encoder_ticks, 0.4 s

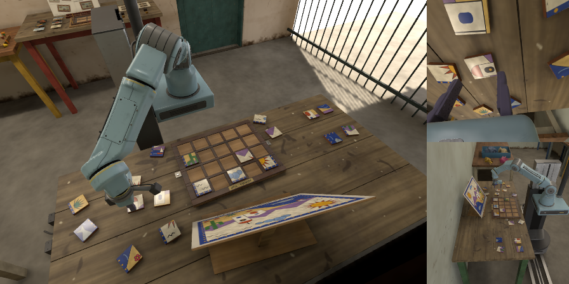R joints 105 58 -30 77 13 63 25, -258 -533 54, 0 1 -100, -6 -100 -1, 62. Torso joints 529. Base. Camera -113 -899 656, 22 63 -75, 93 -37 -4
3238,2702,1709,2921,2201,2768,2334,62,529,0,0,2048

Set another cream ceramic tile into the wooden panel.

3242,2708,1710,2920,2206,2759,2332,62,529,0,0,2048
